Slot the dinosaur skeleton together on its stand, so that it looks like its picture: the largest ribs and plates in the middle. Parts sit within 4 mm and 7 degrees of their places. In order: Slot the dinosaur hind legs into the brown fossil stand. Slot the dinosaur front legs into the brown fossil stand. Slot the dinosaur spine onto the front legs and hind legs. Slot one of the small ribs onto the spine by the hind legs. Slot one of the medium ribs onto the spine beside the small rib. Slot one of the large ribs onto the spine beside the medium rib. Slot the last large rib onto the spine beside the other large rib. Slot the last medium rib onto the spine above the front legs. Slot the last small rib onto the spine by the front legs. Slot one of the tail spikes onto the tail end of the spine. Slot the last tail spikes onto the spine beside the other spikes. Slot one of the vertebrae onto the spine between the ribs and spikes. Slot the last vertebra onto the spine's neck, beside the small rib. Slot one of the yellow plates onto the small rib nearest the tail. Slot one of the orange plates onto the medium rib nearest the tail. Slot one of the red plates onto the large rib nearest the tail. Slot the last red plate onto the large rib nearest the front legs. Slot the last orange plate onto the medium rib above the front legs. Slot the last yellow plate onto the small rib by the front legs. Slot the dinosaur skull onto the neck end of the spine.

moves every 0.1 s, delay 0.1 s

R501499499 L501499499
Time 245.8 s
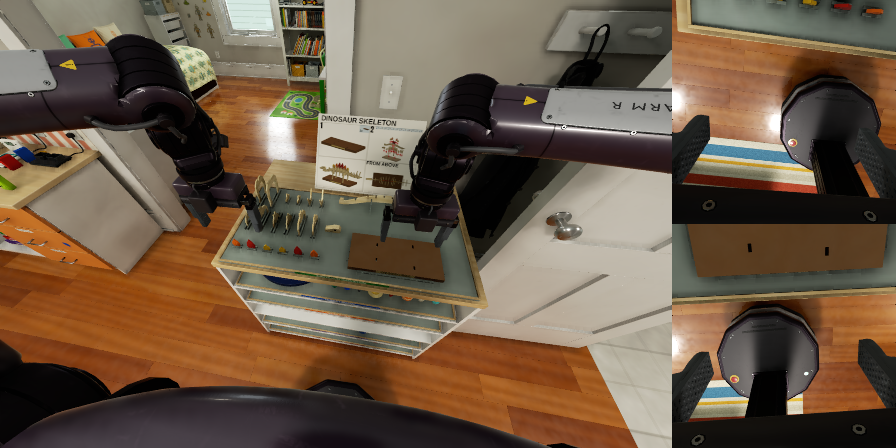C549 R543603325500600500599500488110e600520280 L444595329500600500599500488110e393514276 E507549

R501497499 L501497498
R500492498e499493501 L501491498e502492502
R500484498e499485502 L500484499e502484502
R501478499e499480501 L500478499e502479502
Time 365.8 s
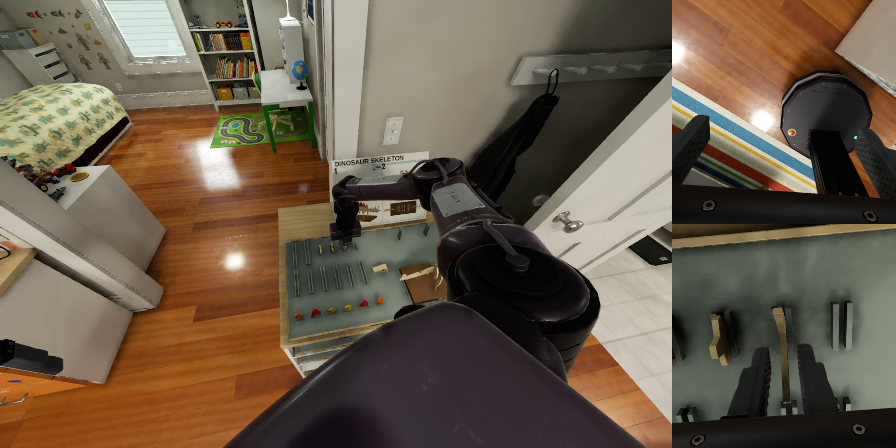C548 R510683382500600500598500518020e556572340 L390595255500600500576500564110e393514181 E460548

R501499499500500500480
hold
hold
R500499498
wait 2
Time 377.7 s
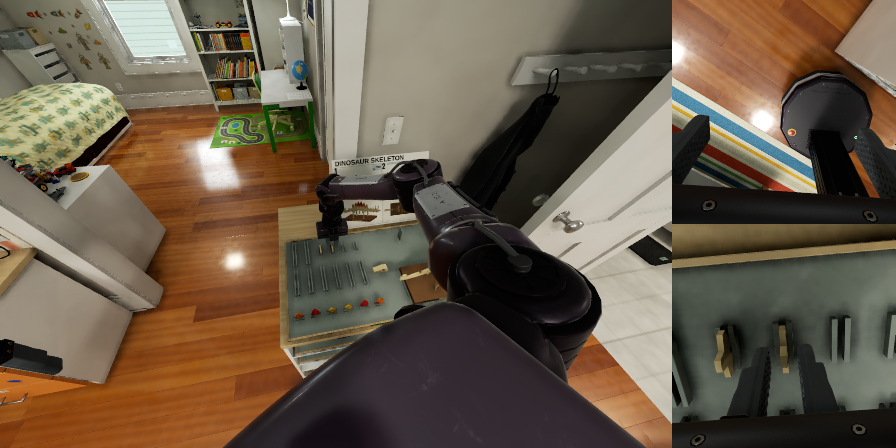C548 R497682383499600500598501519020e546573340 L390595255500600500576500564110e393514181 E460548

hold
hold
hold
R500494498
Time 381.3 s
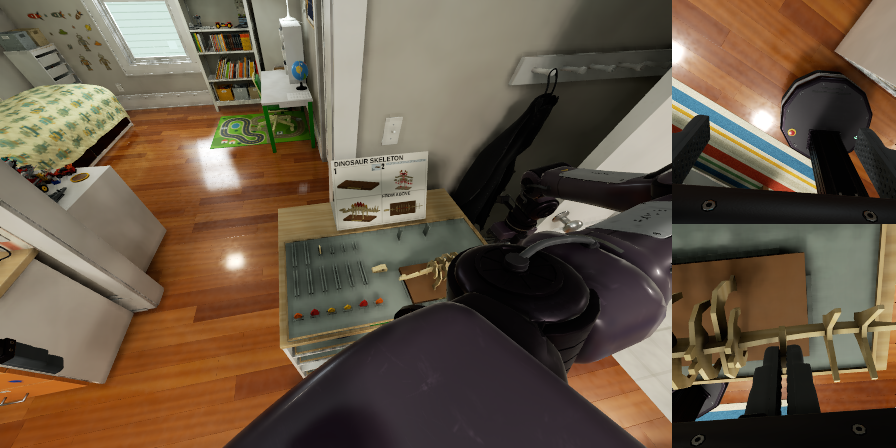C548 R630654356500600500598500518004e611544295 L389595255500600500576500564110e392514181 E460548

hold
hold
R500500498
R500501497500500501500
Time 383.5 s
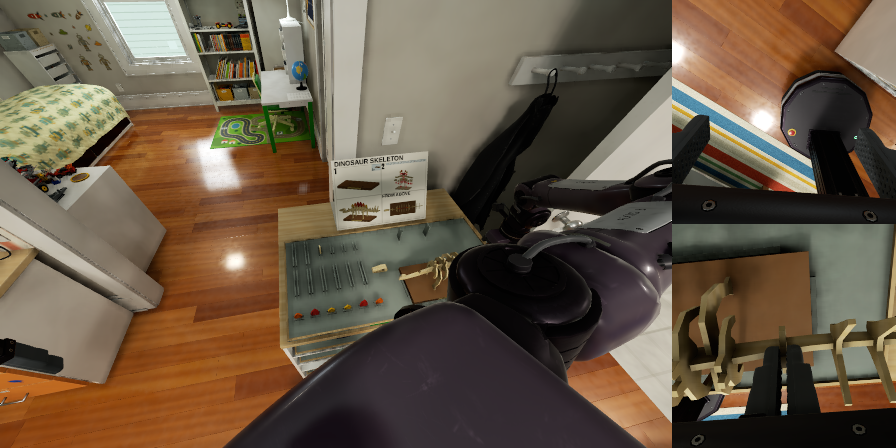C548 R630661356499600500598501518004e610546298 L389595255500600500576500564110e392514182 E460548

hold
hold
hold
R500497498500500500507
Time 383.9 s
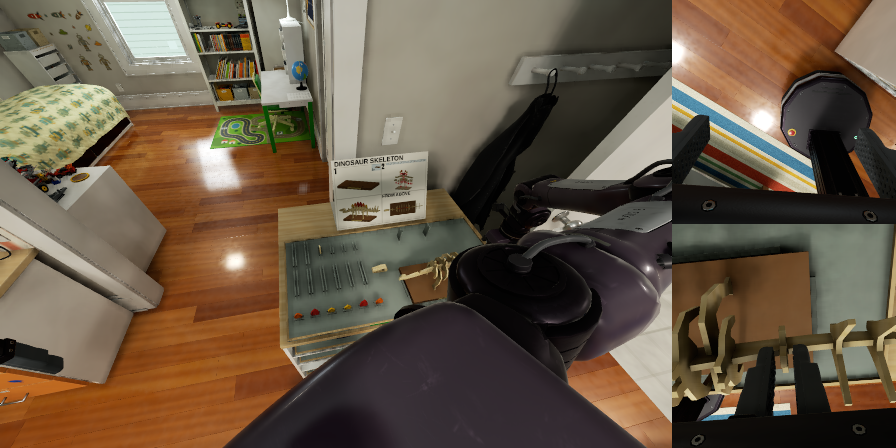C548 R630661356499600500598501518013e610546298 L389595255500600500576500564110e392514182 E460548

R500489499
R498481499
R491474500e504494488
R482471501
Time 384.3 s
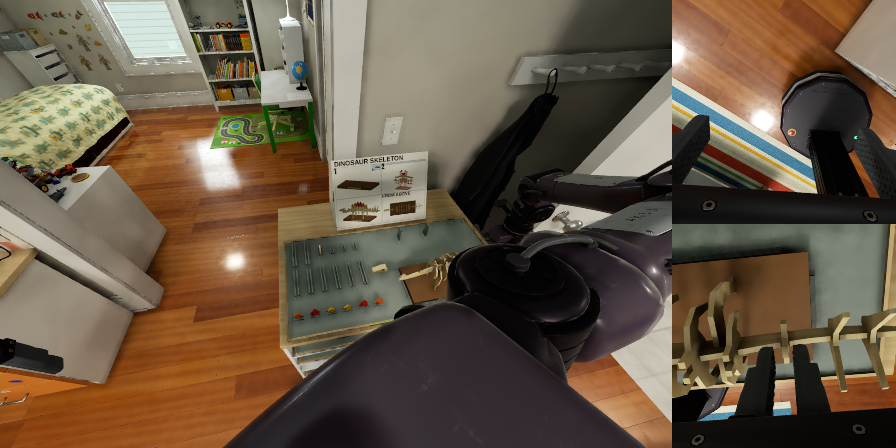C548 R629656356499600500598501518019e611545296 L389595255500600500576500564110e392514181 E460548

R468477504
R457486506
R451495508
R449501509
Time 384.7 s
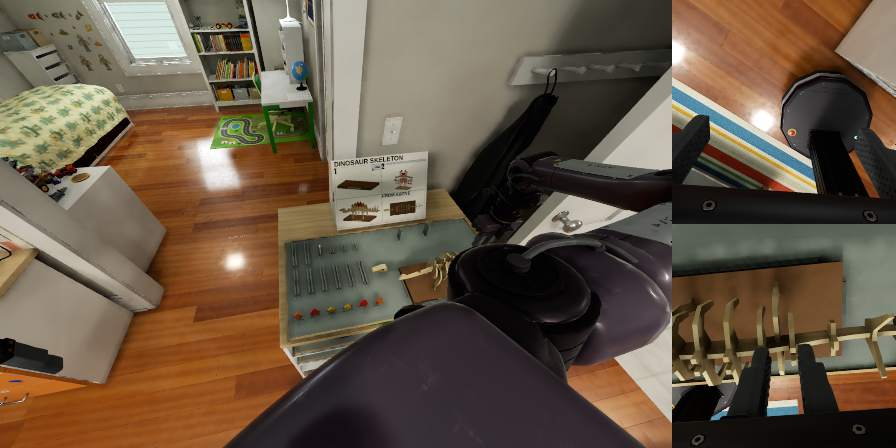C548 R612647359500600500598500518020e612543293 L389595255500600500576500564110e392514182 E460548

R449505508
R449506507
R449507507
R450506507
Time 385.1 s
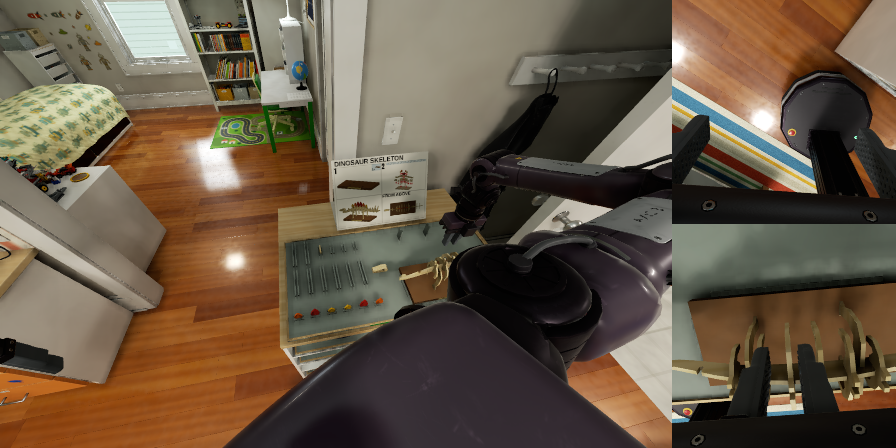C548 R589650363500600500598500518020e610546300 L390595255500600500576500564110e392514181 E460548

R450506507
R449506507
R449507508
R450507508
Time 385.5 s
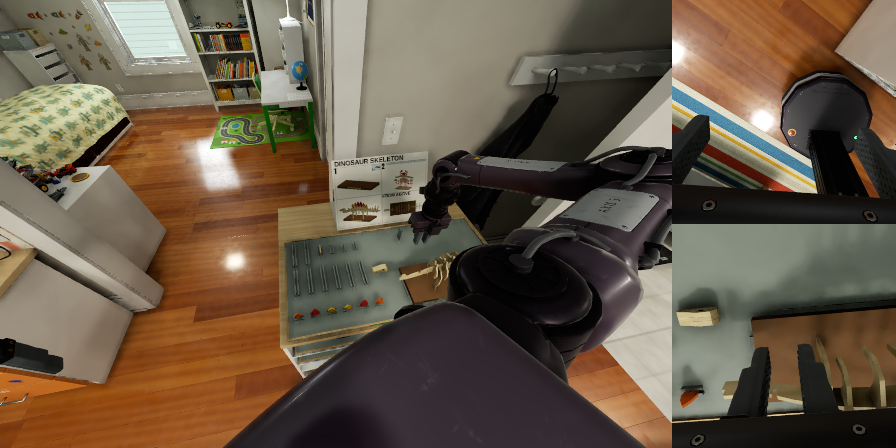C548 R567653367499600500598501518020e604550311 L390595255500600500576500564110e392514181 E460548

R450506507
R450506507
R450506507
R449506507
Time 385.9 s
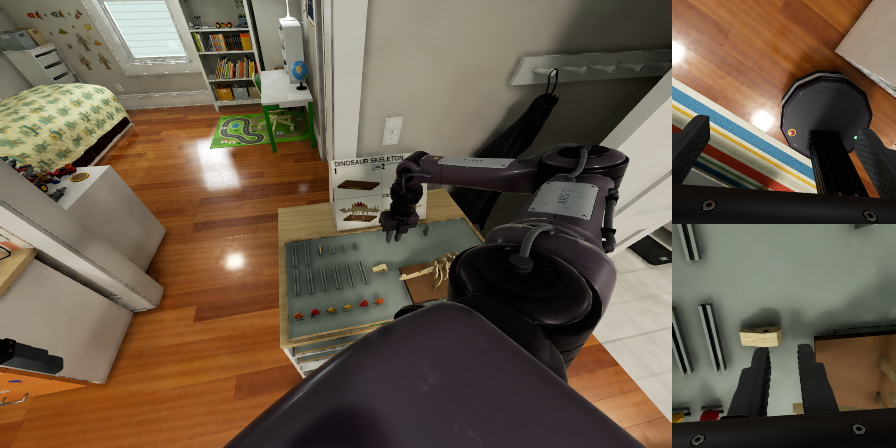C548 R548656370499600500598501518020e596554320 L390595255500600500576500564110e393514181 E460548

R450506507
R450506508e462510526
R449506508
R449505508
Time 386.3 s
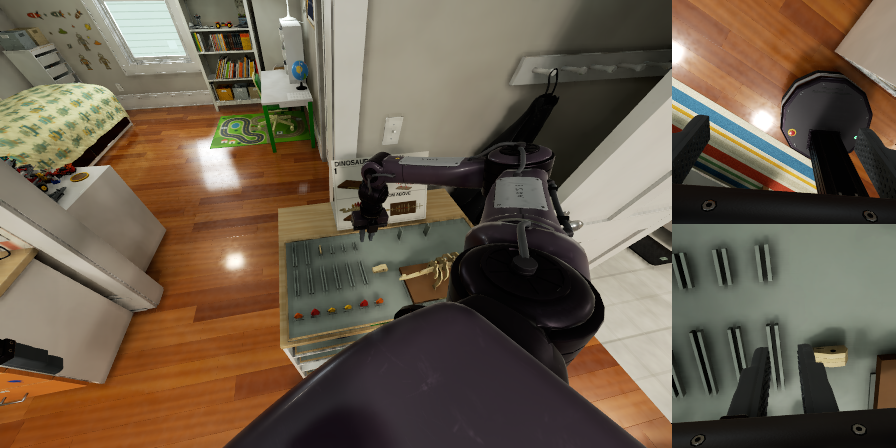C548 R525659374499600500598501518020e582559332 L390595255500600500576500564110e393514181 E460548

R451507506
R450507507
R450509507
R453512507
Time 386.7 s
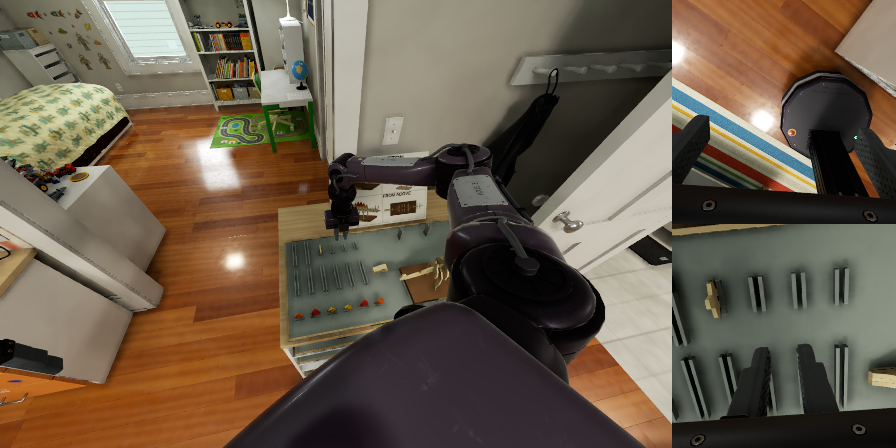C548 R500663378499600500598501518020e558566341 L390595255500600500576500564110e393514181 E460548

R459518506
R467524505501499500500e454512500
R482524503
R493518501
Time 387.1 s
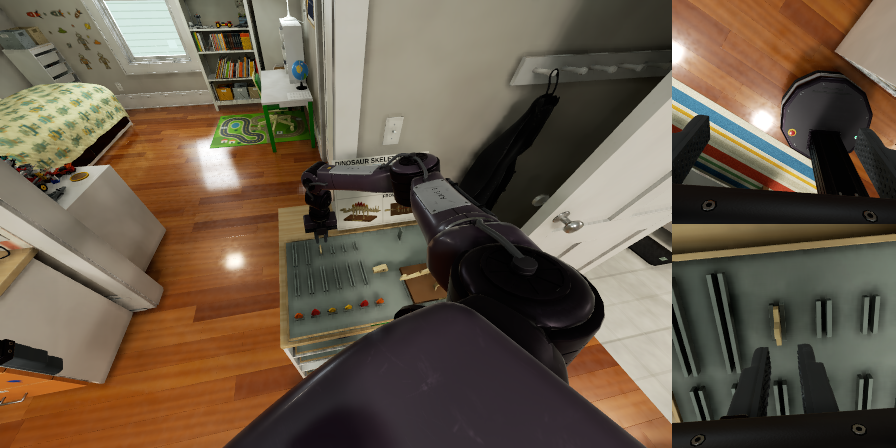C548 R486673380500600500598500519020e541571341 L390595255500600500576500564110e394514181 E460548

R500510499
hold
hold
hold
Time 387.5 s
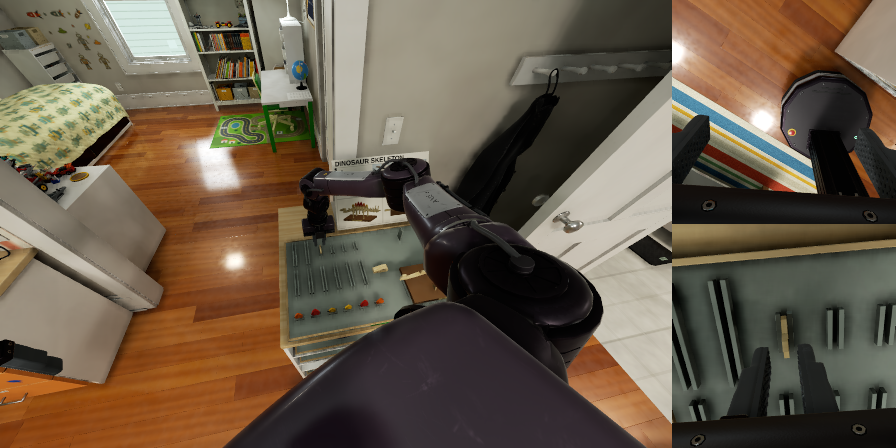C548 R486676380500600500598500519020e539572341 L390595255500600500576500564110e393514181 E460548

R501505499
R501512499500501500500
R501514499
R502511499
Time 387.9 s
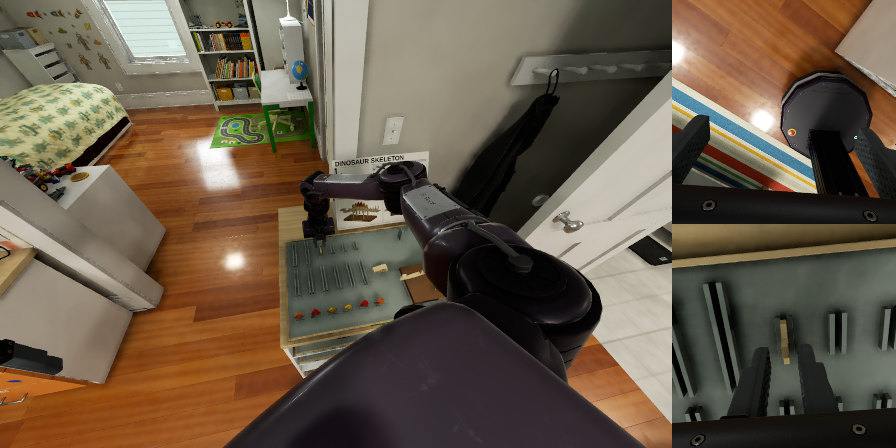C548 R486680381500600500598500518020e537575340 L390595255500600500576500564110e393514181 E460548

R501505499
R501501499
hold
R501499498500500500480
hold
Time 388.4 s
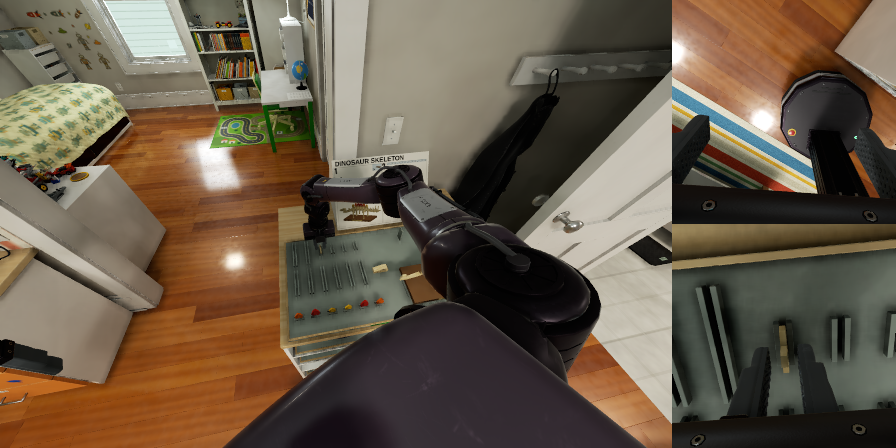C548 R486682381500600500598500518020e537576339 L390595255500600500576500564110e393514181 E460548

R501499499
hold
hold
hold
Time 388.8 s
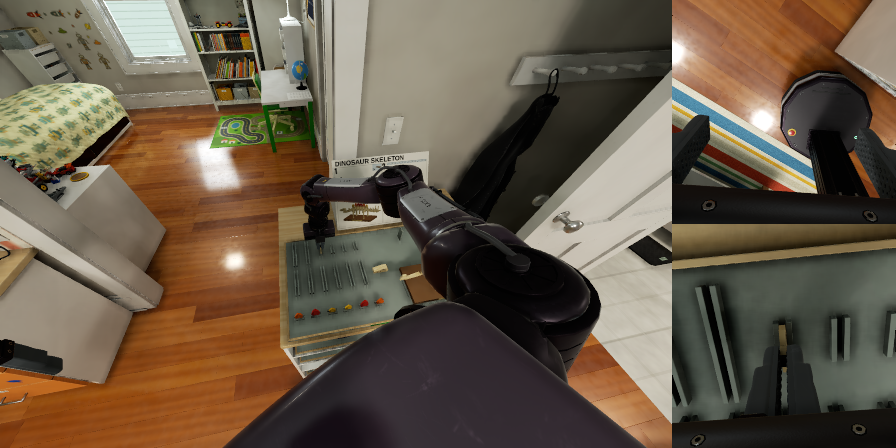C548 R486682381500600500598500518004e537576339 L390595255500600500576500564110e393514181 E460548

R501498499
R501490498
R503481498
R513476494
R524474489
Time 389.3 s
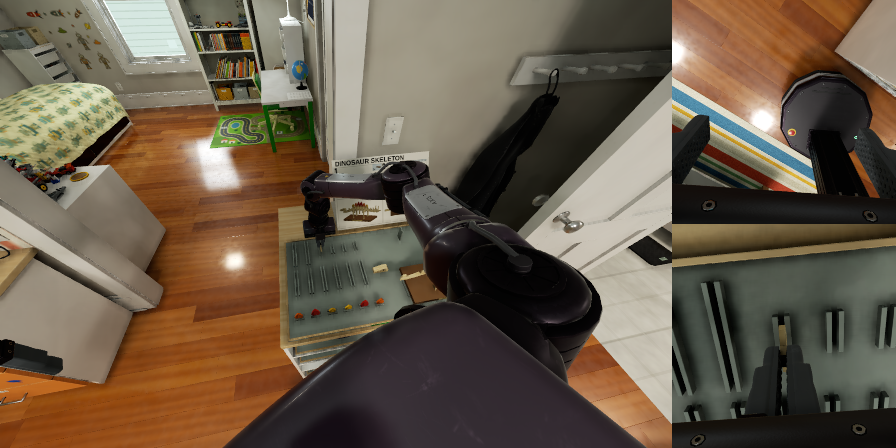C548 R488675380500600500598500518004e543572341 L390595255500600500576500564110e394514181 E460548

R537479484
R545484481e547487496
R548487479e547486492
R547487479e544486489
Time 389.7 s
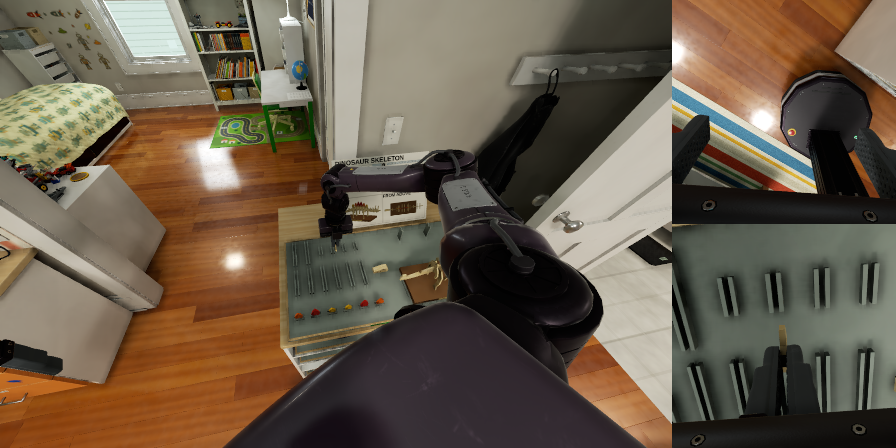C548 R503668373500600501598500518004e559568340 L390595255500600500576500564110e393514181 E460548

R547488479
R547488479
R547488479
R547488479
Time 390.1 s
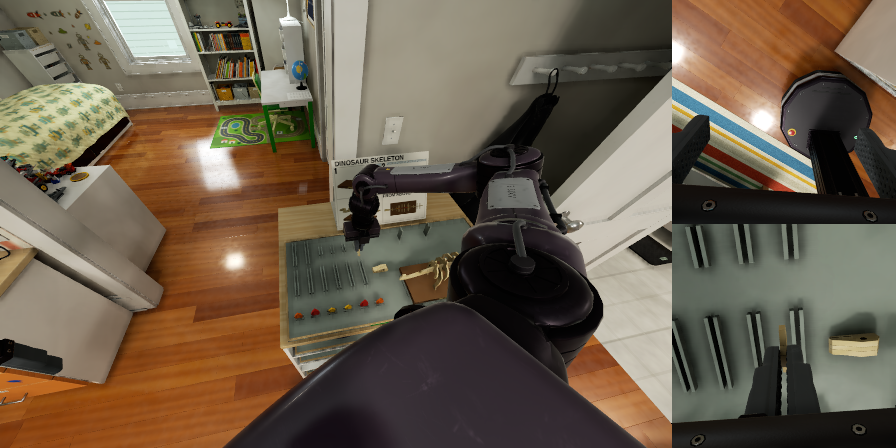C548 R524663365500600501598500518004e580561333 L390595255500600500576500564110e393514181 E460548

R547488479
R547488479
R547488479
R547488479
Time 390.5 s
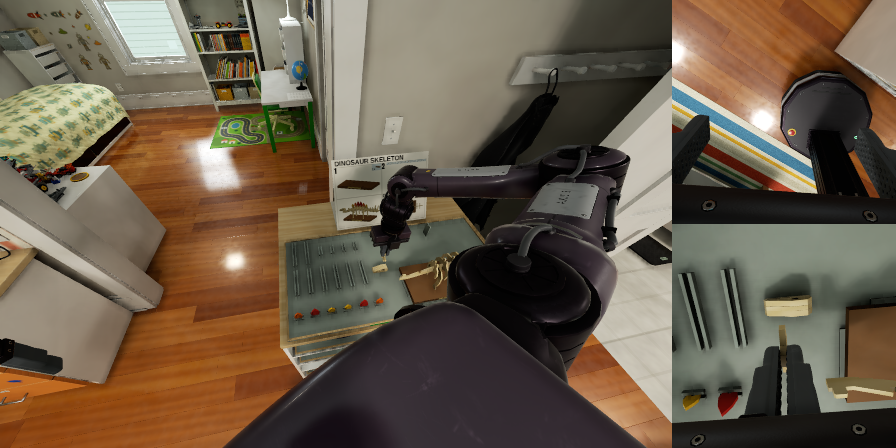C548 R547657355500600500598500518004e600552316 L390595255500600500576500564110e393514181 E460548

R547488479
R545489480e521486464
R539494482
R530500485
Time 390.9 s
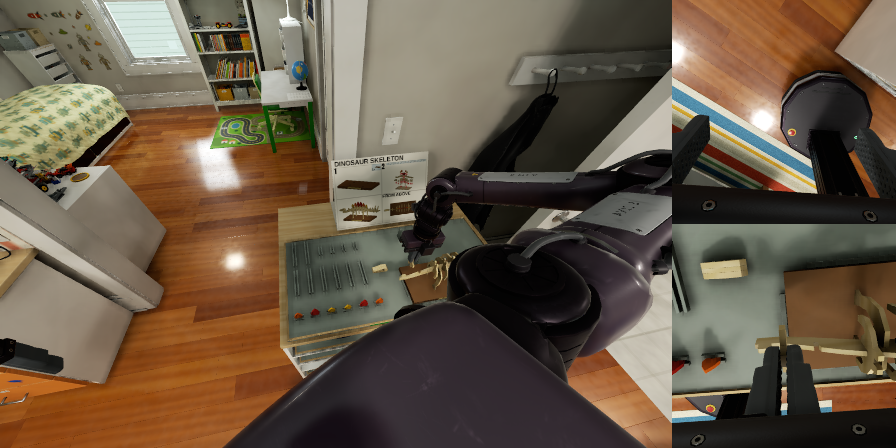C548 R565654348500600500598500518004e608547303 L390595255500600500576500564110e392514182 E460548

R519507491
R507511497
R501508499
hold
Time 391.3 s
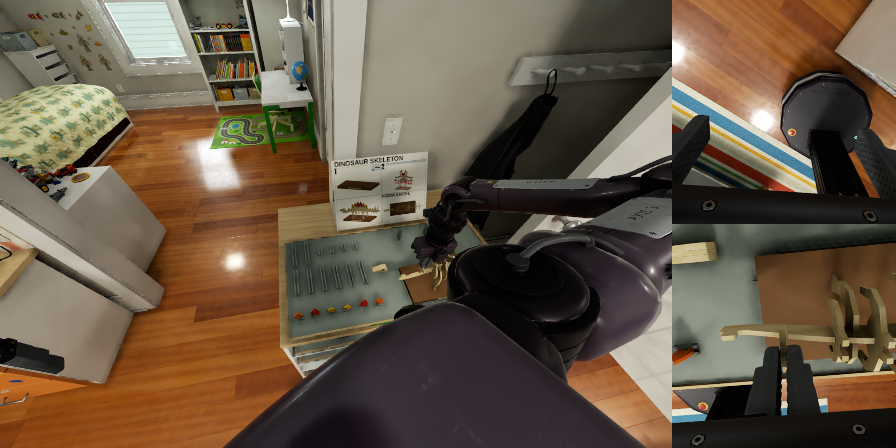C548 R572658345500600500598500518004e610545298 L390595255500600500576500564110e392514182 E460548

hold
hold
hold
hold
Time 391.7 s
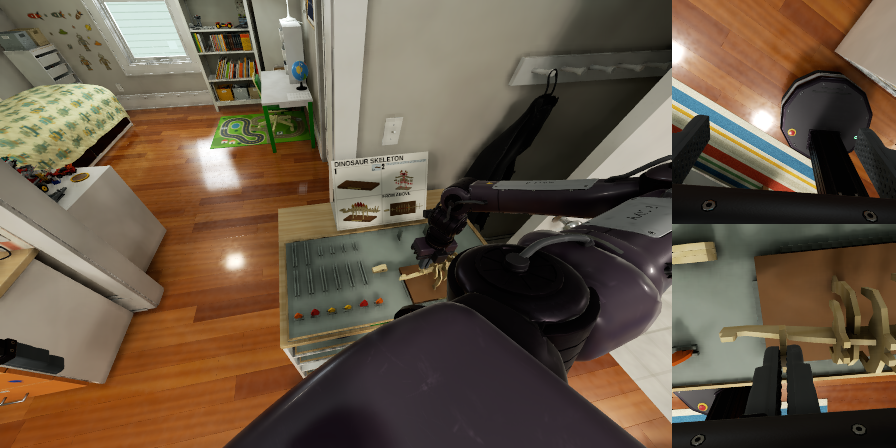C548 R572658345500600500598500518004e610545298 L390595255500600500576500564110e392514182 E460548

R500501499
R500502500
R500502499
R500503499
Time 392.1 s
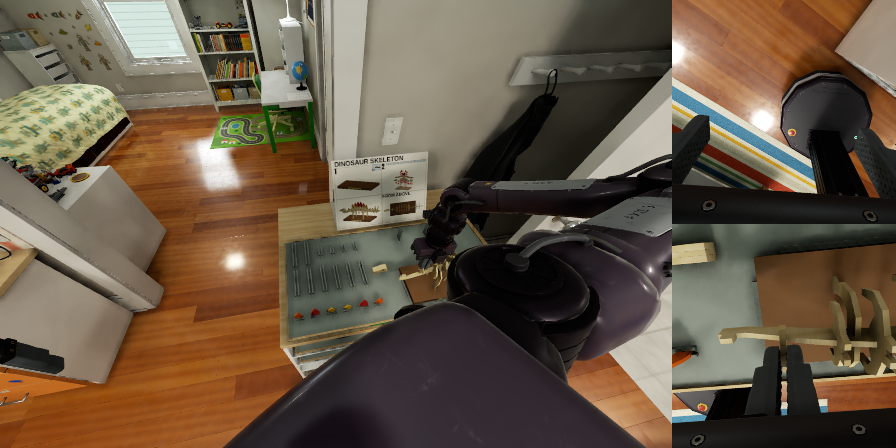C548 R572658345500600500598500518004e610545299 L390595255500600500576500564110e392514182 E460548

R501503498
R501503498
R500504499
R500506499
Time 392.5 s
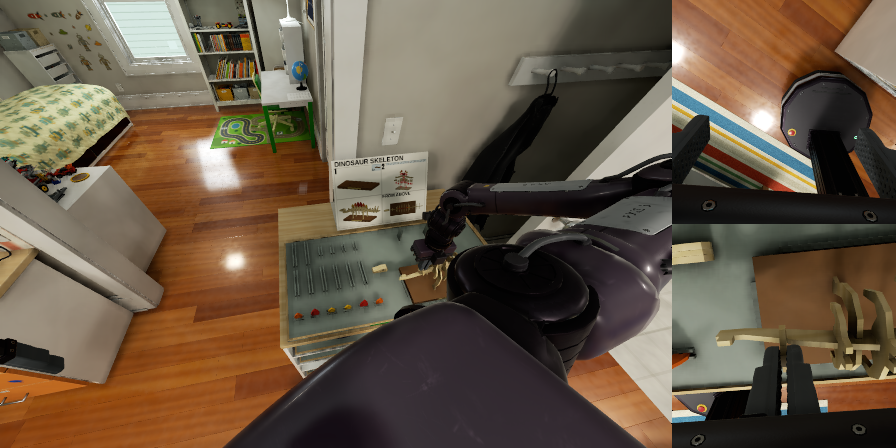C548 R572660345500600500598500518004e610545299 L390595255500600500576500564110e392514182 E460548

R500506499
R499506499
R500506498
R500505498
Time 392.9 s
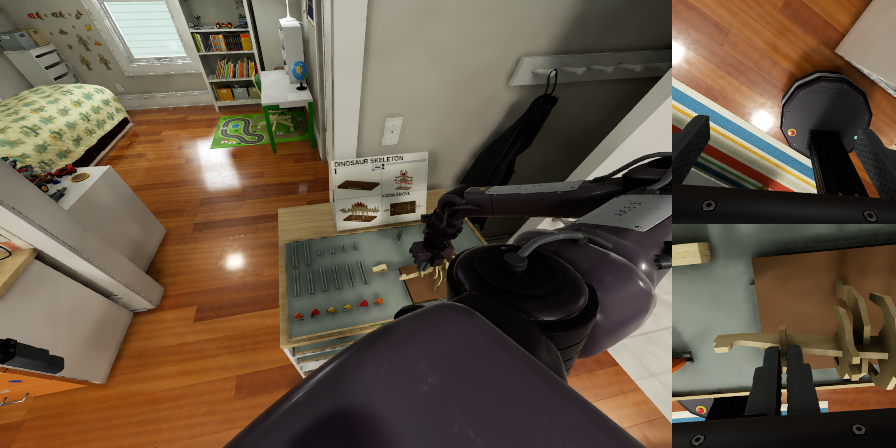C548 R572664345500600500598500518004e609546302 L390595255500600500576500564110e392514182 E460548

R500503499
R500502499
hold
hold
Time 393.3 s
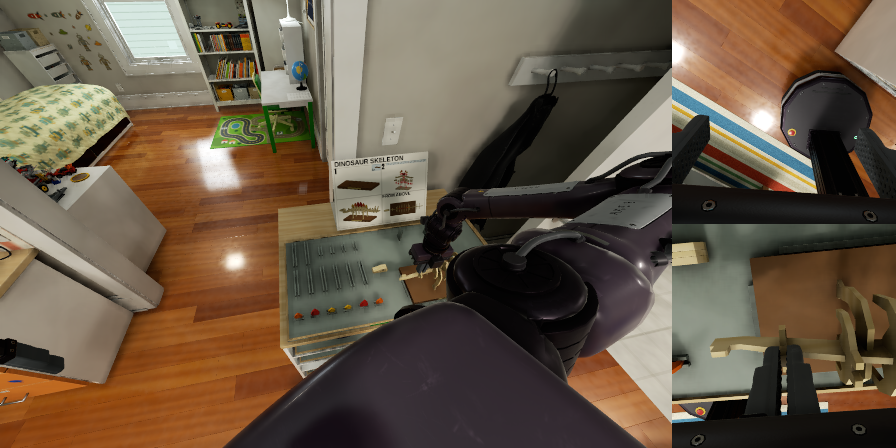C548 R572665345500600500598500518004e609546302 L390595255500600500576500564110e392514182 E460548

hold
hold
R500499499500500500510
R500499499500500500509
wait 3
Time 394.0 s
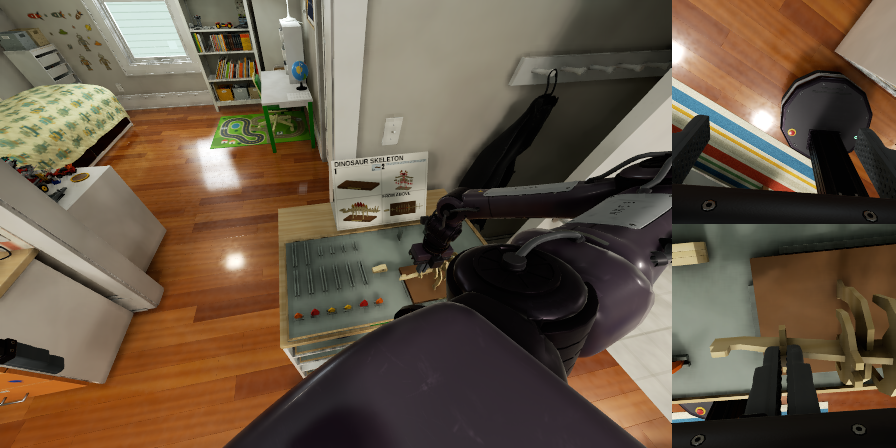C548 R572665345500600500598500518011e609546302 L390595255500600500576500564110e392514182 E460548

hold
R500499498500500500507
R500494498
R500485498500499500500
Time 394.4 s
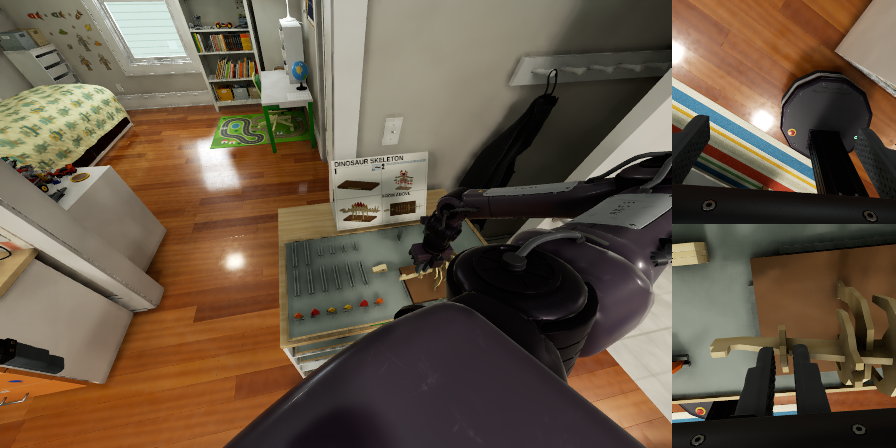C548 R572665345500600500598500518013e609546302 L390595255500600500576500564110e392514182 E460548

R498483498500497500500
R497487497500495500500
R493492497500492500500
R490495496500490500500
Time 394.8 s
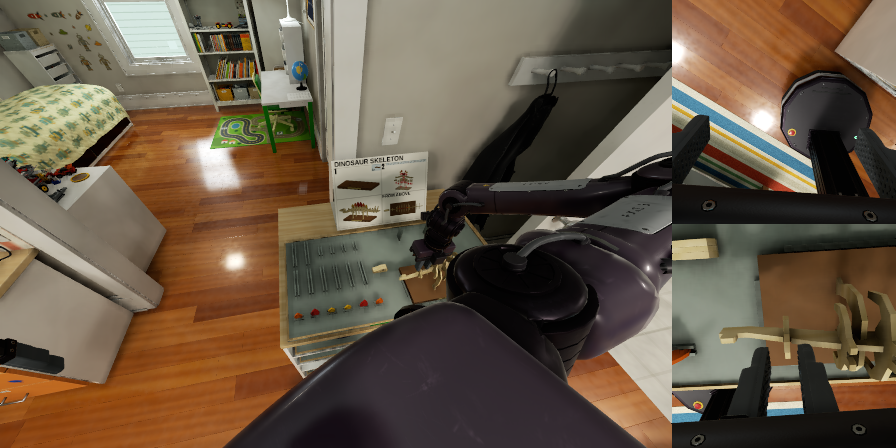C548 R571659345500600500597500524020e610544300 L390595255500600500576500564110e392514182 E460548

R484498493500487500500
R479502490500484500500
R475504489500482500500e494508513
R473504489501481500500e493510514
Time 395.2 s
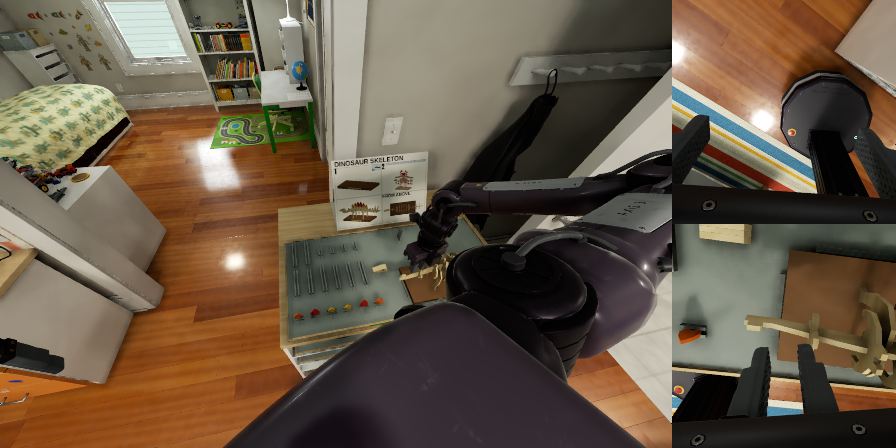C548 R563659342500600500590500544020e608546303 L390595255500600500576500564110e392514182 E460548

R471505488501481500500
R472506488500482500500
R472506488500482500500
R472505488500482500500
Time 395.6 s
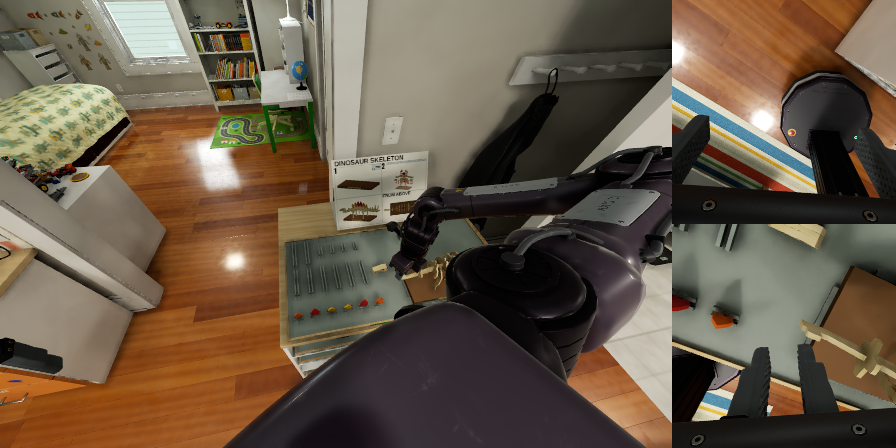C548 R552661338500600500576500565020e606548308 L390595255500600500576500564110e393514182 E460548

R472505488500482500500
R471506488500481500500
R472506488500481500500
R472505488500482500500
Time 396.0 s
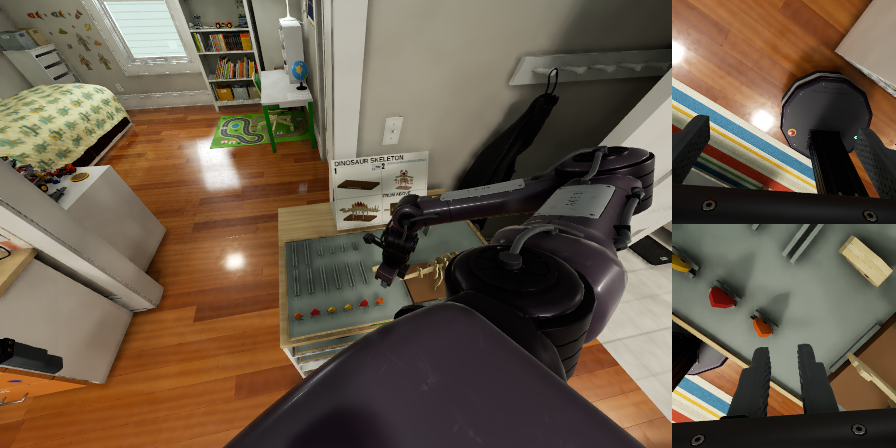C548 R539663333500600500554500584020e600553317 L390595255500600500576500564110e393514181 E460548

R472505488500482500500
R472506488500482500500
R473506489500482500500
R474506489500481501500e475511517
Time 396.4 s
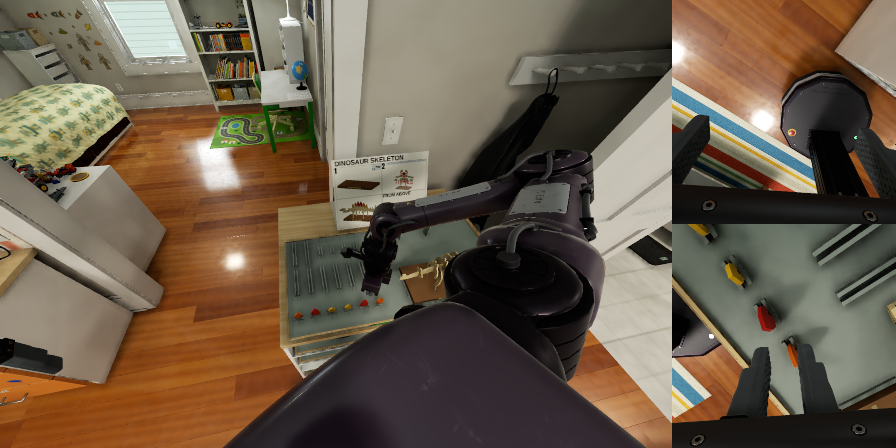C548 R525667327500600500525500597020e589561327 L390595255500600500576500564110e393514181 E460548

R476507490500481501500
R479508492501482500500
R483510492500484500500
R486513493500486500500
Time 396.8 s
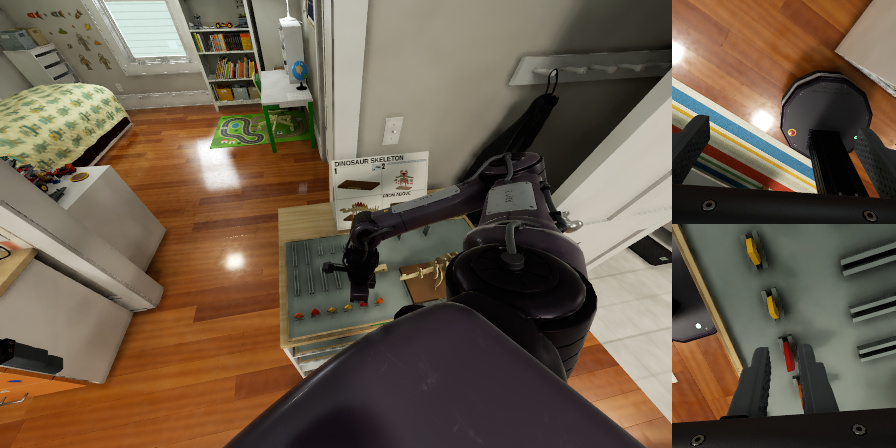C548 R515670324500600500497500600020e579565333 L390595255500600500576500564110e393514181 E460548

R491514495500489500500
R496514497500492500500
R500510499500495500500
hold
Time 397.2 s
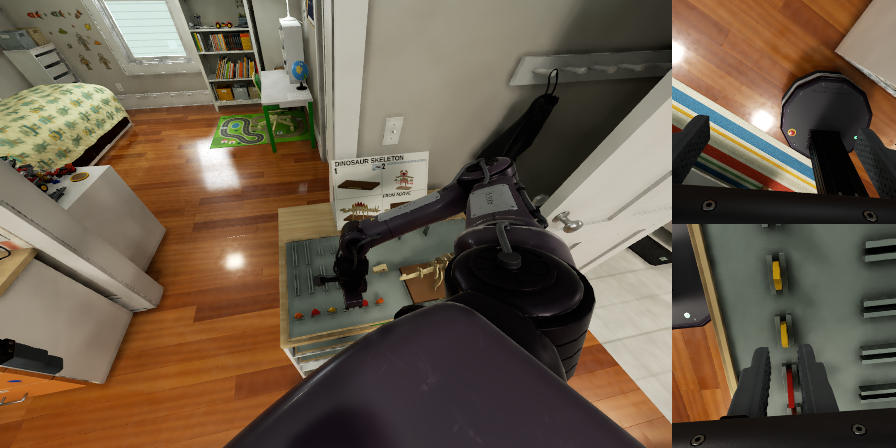C548 R512676322500600500483500599020e575568334 L390595255500600500576500564110e393514181 E460548

hold
R500499499
hold
R500501499
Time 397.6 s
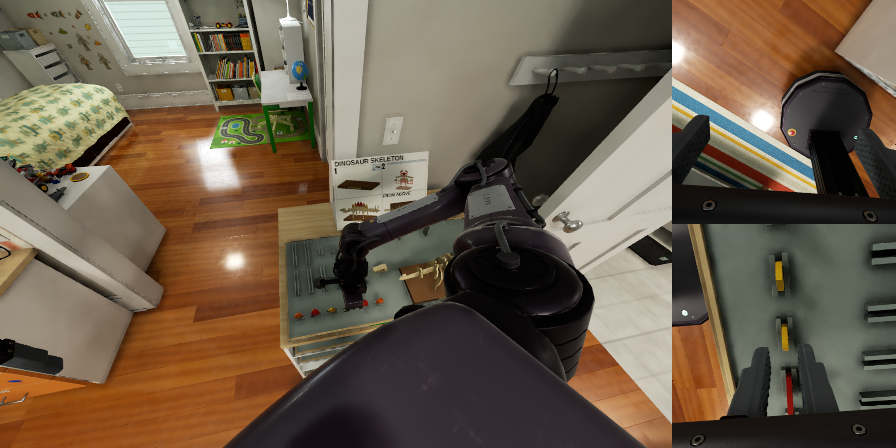C548 R512677322500600500481500598020e575569334 L390595255500600500576500564110e393514181 E460548

R500508500501501501500
R500514500
R500515500
R500513500
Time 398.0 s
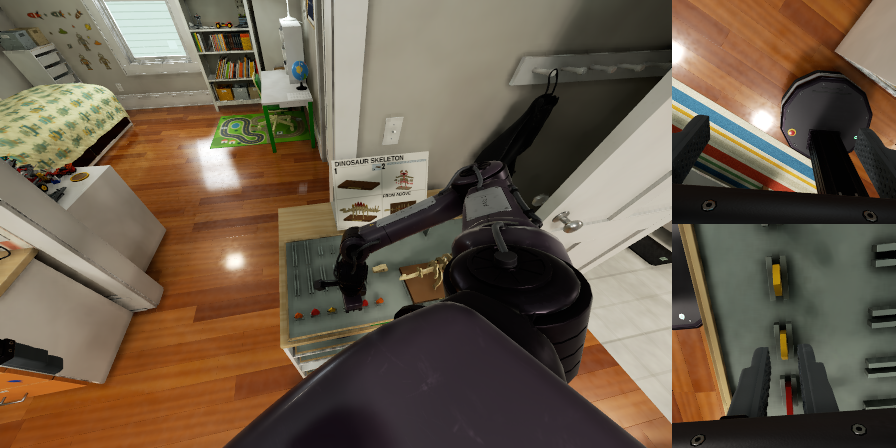C548 R511682322500600500482499598020e573571334 L390595255500600500576500564110e393514181 E460548

R501508499
hold
hold
R500499499500500500480
R500499499
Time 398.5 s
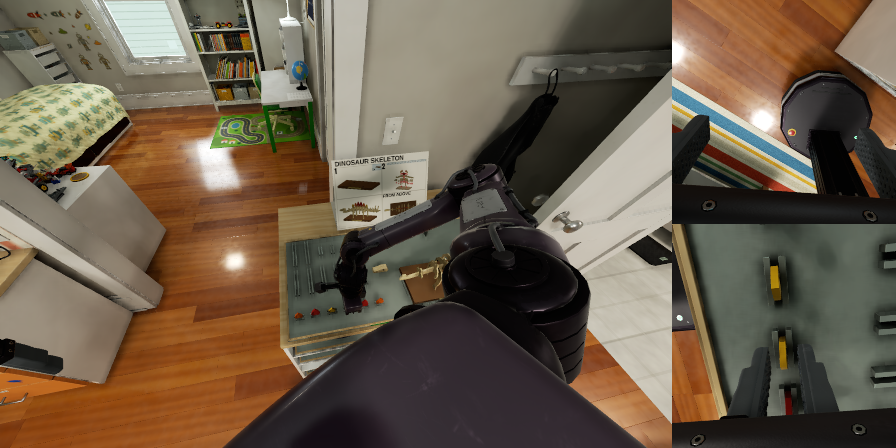C548 R512684322500600500482499598020e573572334 L390595255500600500576500564110e393514181 E460548

hold
hold
hold
hold
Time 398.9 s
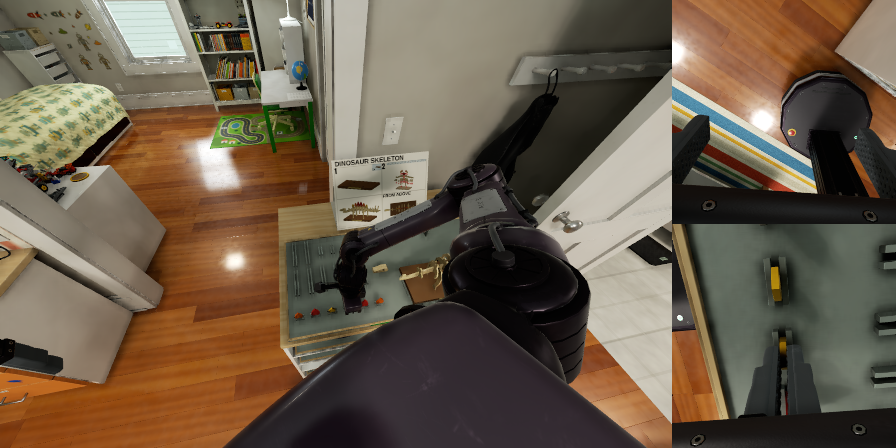C548 R511684322500600500482500598004e573572334 L390595255500600500576500564110e393514181 E460548

R501497499
R501489499
R502479500
R509468502
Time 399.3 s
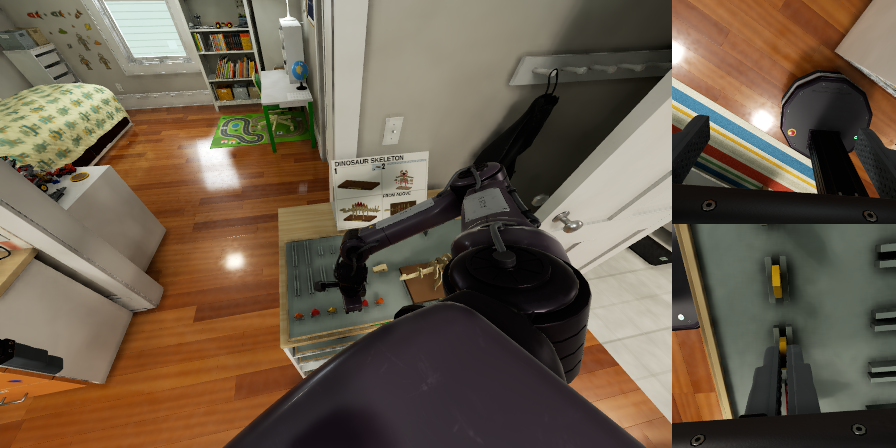C548 R512680322499600500482499598004e575570334 L390595255500600500576500564110e393514181 E460548

R518461504
R529462507
R538467510
R545473512
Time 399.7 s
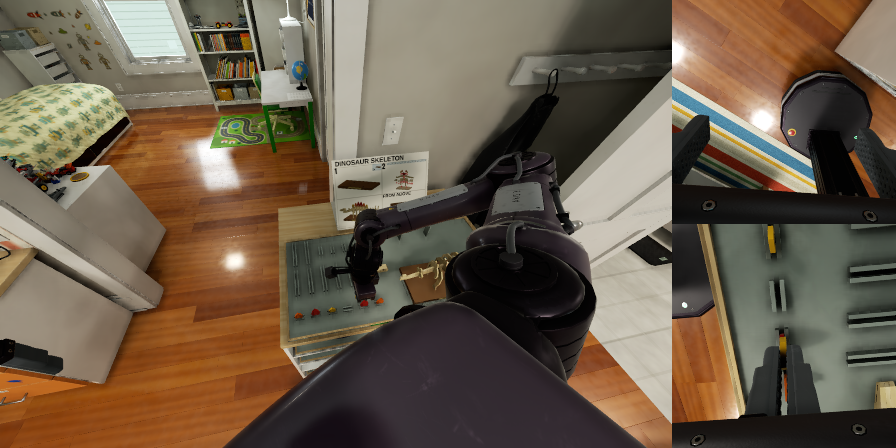C548 R521665325499600501482499598004e585562330 L390595255500600500576500564110e393514181 E460548

R548479512
R549484513
R550487514e530482460
R551487514
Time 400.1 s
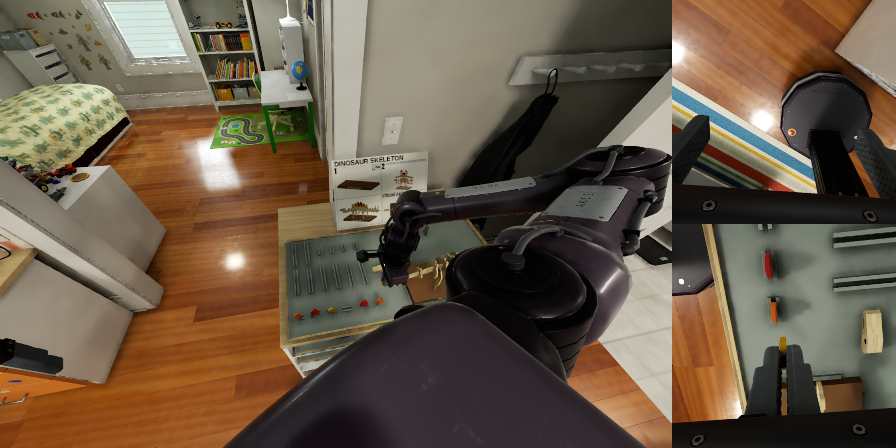C548 R545656332499600500482500598004e605549309 L390595255500600500576500564110e393514181 E460548

R550487513
R550488513
R550488513
R550487514e508491474
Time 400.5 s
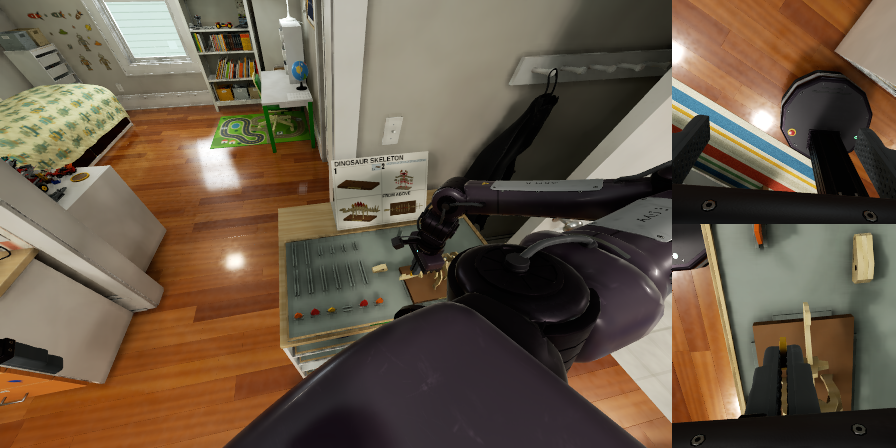C548 R567651339499600500482500598004e612542294 L390595255500600500576500564110e392514182 E460548

R550487514e506494478
R550488513e503493484
R550488513e502494488
R550487513
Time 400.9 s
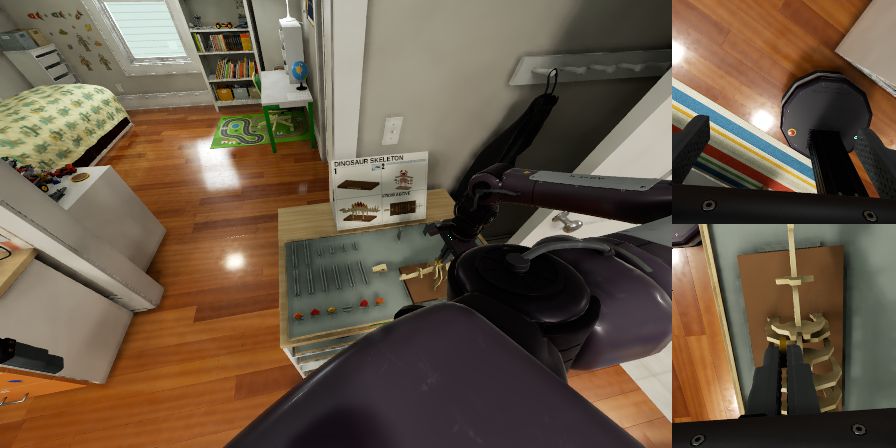C548 R586646344499600500482500598004e614540286 L390595255500600500576500564110e392514182 E460548

R550487513
R551490513
R548494513
R541503511
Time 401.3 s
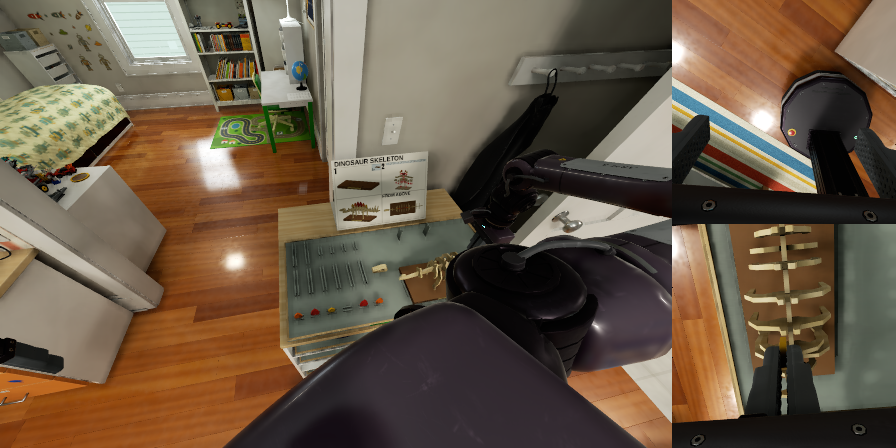C548 R608642351499600500482500598004e614537285 L390595255500600500576500564110e392514182 E460548

R532512508500500499500
R518517504e499511511
R507516500e499508508
R501509499e499503505
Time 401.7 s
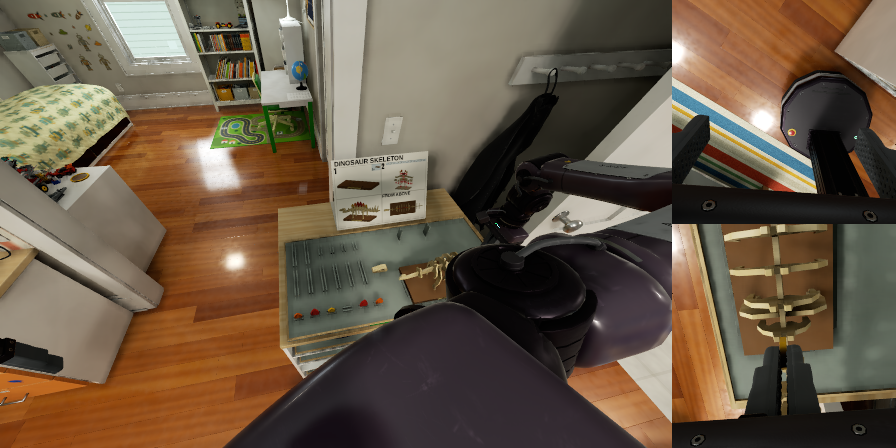C548 R620647354500600500482500598004e612539289 L389595255500600500576500564110e392514181 E460548

Re500502502
hold
hold
R499500498
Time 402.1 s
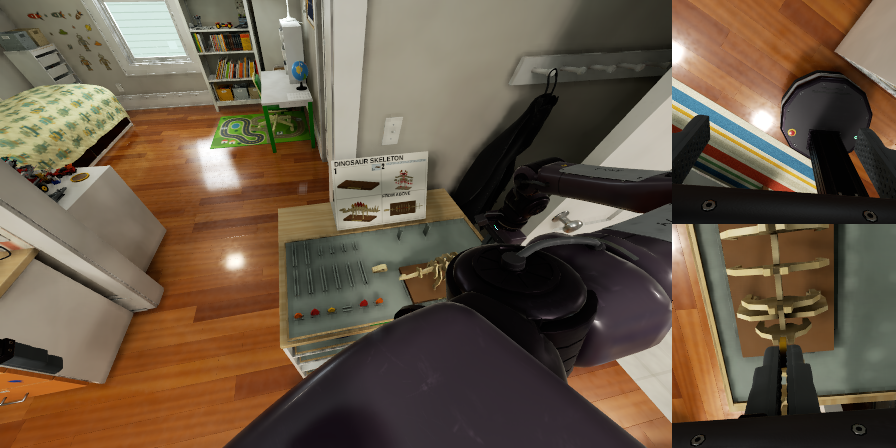C548 R620649354500600500482500598004e613540290 L390595255500600500576500564110e392514182 E460548

R498501498500499501500
R499502498
R500502498500500500500
R499502498
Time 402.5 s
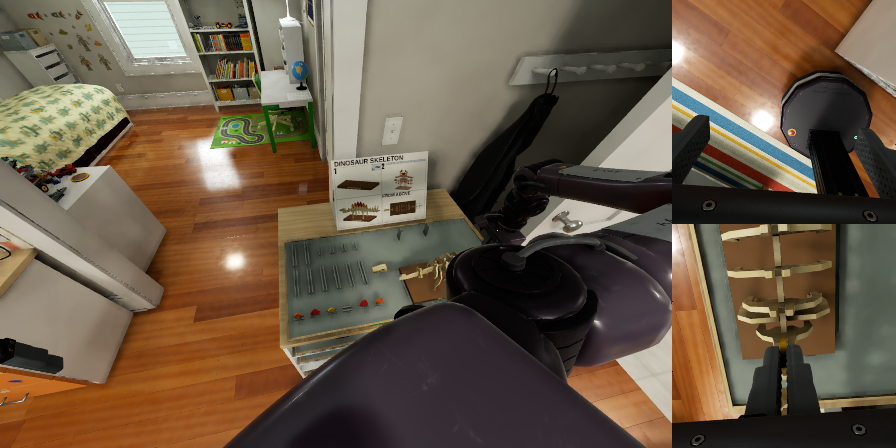C548 R620650354499600500481500598004e612540291 L390595255500600500576500564110e392514182 E460548

R499503499
R500505499
R500506499
R500506498
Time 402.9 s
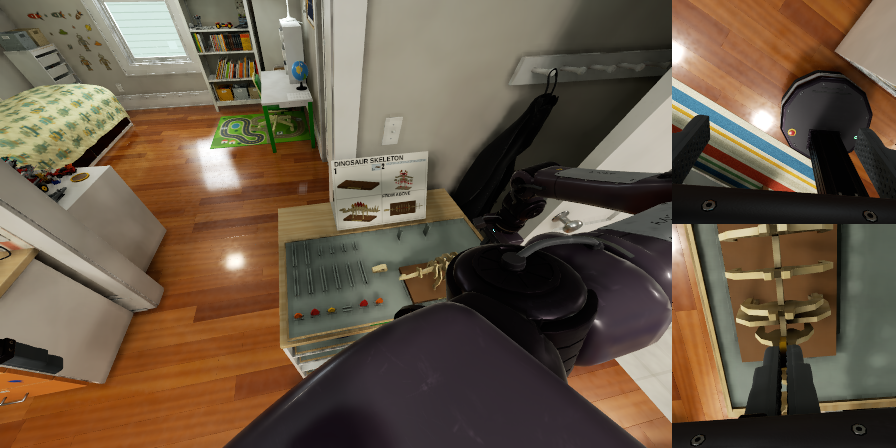C548 R620652354499600500482500598004e612541292 L390595255500600500576500564110e392514182 E460548

R500505499
R500503499
R500501498
R500500498
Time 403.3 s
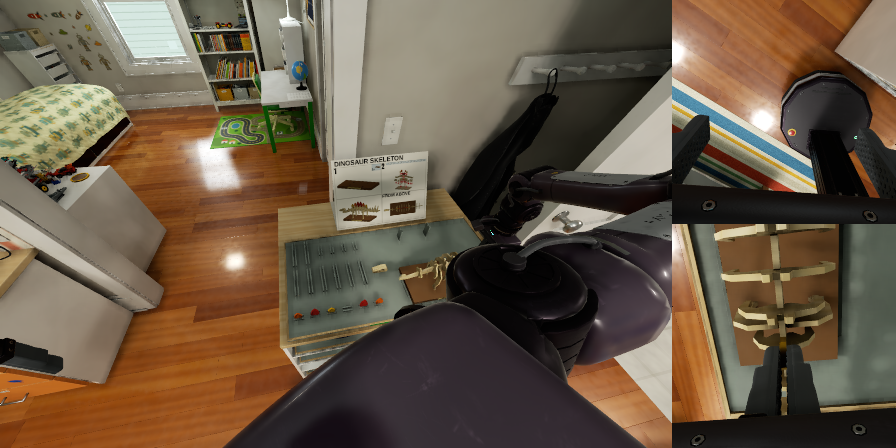C548 R620654354499600500482500598004e612542293 L390595255500600500576500564110e392514182 E460548

hold
hold
R500499499500500500511
hold
